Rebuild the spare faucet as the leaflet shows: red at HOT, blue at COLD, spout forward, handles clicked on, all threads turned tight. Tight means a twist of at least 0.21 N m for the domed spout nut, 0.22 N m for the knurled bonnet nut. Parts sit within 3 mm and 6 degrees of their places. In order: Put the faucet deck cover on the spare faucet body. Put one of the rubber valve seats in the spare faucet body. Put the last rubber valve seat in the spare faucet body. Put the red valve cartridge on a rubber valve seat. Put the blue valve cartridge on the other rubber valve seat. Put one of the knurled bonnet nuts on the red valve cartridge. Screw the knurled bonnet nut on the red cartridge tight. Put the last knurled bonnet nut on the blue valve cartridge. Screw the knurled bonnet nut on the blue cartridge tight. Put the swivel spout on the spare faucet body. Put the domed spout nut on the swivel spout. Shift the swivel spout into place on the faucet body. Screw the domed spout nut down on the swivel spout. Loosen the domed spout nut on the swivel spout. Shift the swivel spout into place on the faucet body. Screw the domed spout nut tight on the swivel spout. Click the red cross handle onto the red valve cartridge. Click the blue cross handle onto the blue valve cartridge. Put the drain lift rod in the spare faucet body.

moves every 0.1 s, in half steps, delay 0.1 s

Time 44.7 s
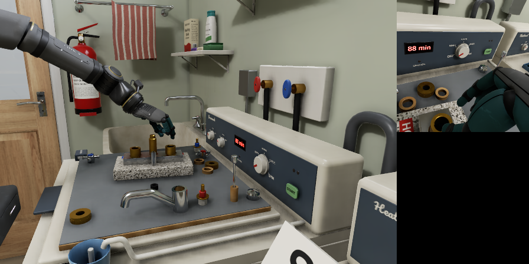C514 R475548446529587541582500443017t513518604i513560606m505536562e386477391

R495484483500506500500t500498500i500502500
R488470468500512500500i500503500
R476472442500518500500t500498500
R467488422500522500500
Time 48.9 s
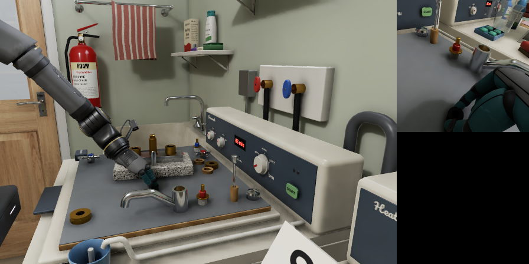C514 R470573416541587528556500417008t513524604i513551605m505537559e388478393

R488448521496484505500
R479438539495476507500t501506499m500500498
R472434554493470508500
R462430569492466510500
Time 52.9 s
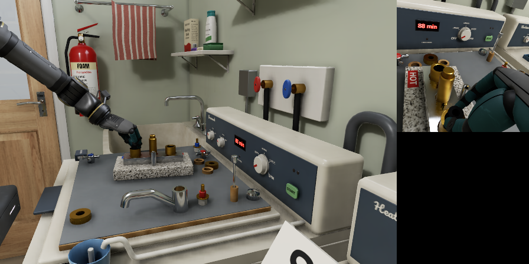C514 R453555444525587543587500450008t515525604i513552606m505538553e376472384

Rt500498500
Rt499496500i500503499
Rt498492501i500508500m500498503
Rt497491501i500508500m500499503
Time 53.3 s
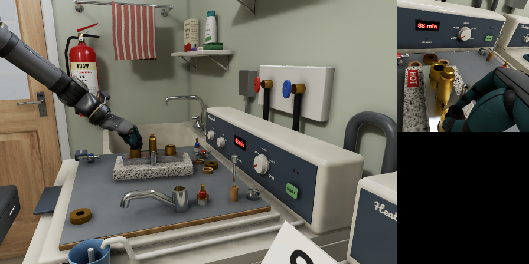C514 R453555444525587543587500450010t516524603i513554606m505538553e376472384

Rt496491501i500504500m500499506
Rt498498501m500499506
R499492496t500502500i500499500m500500505
R496482492t500504500m500500502
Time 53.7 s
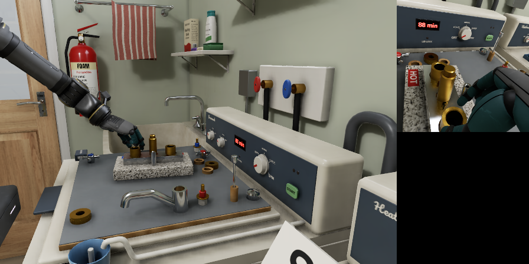C514 R453556444525587543587500451021t512515605i513560605m505536559e377473384

R495468485m500500502
R492456482m500500502
R492458482
R494470487
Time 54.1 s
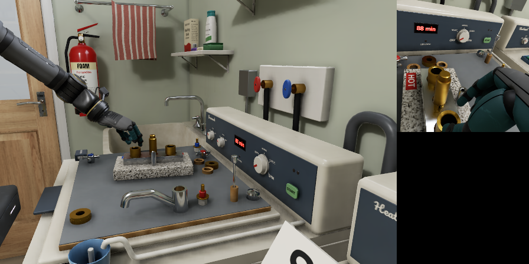C514 R452552442525587543587500451017t513519605i513560606m505536562e375472381

hold
hold
hold
hold
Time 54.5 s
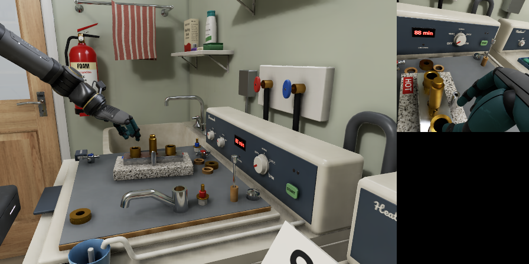C514 R451548441525587543587500450017t513519605i513560606m505536563e373471378

R516500480500504500500t500498500i500501500
R532500460500506500500
R549502437500510500500
R561502420500514500500i500501500
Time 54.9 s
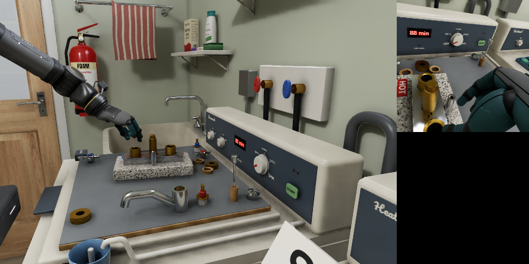C514 R454548438526587543586500449019t512517605i513561606m505536563e373471378

R572502407500516500500
R579504399500518500500
R585504395500520500500
R587506391500520500500
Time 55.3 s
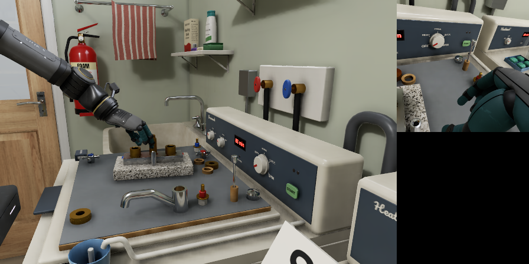C514 R465549424529587540581500442020t512517605i513562606m505536563e374471377

R589508392500520500500
R589510392500520500500
R587512396500520500500
R588514400501520498500
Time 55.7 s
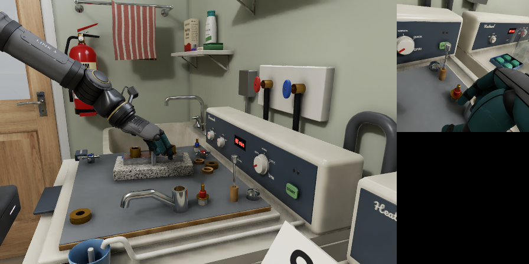C514 R479550407533587537575500433020t512517605i513562606m505536563e379472378

R582520411501518498500
R574526427501516498500
R559534456
R544538480500508500500
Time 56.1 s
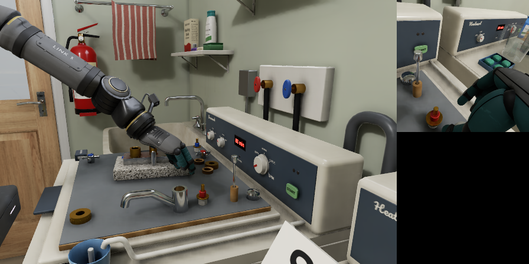C514 R492554394536587534568500426020t512517605i513562606m505536563e388475381

R527530495
hold
hold
hold
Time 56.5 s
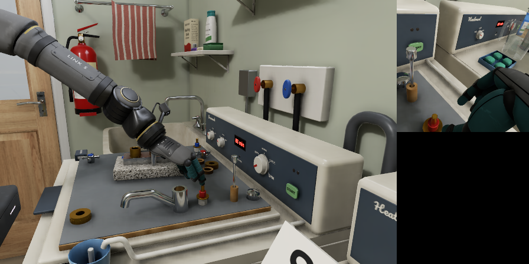C514 R496558392537587533566501425020t512517605i513562606m505536563e394478383

hold
R505516508
R512530515
R518544520
R522550521
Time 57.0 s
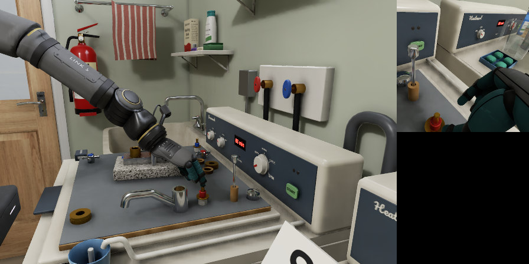C514 R497560393537587533566501425020t512517605i513562606m505536563e395479385

R519546518
R517538513
R510524508
hold
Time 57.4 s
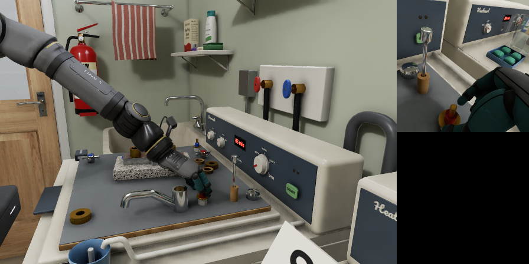C514 R500567396537587533566501425020t512517605i513562606m505536563e400483390

hold
hold
hold
Rt500506500i499494500
hold
